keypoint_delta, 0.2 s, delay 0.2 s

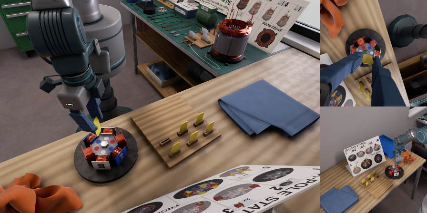R -165 400 352, 2 99 11, 15 -11 98, 29. Camera 1358, 2 71 70, 100 -3 0

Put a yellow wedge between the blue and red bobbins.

R451524493501499506487500496
